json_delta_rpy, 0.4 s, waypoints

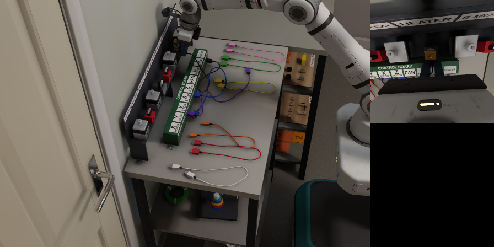R 729 -187 109, 19 -2 -98, -10 -99 0, 10. Base. Camera 438 1260 1314, 14 -66 -73, -99 -15 -6

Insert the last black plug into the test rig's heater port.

{"arm": {"position": {"x": -1.5, "y": -0.5, "z": 0.8}, "rotation": {"roll": 0.2, "pitch": 0.2, "yaw": 0.1}, "grip": 0.23}, "base": {"forward": -0.2, "left": 0.0, "turn_left": 0.0}}
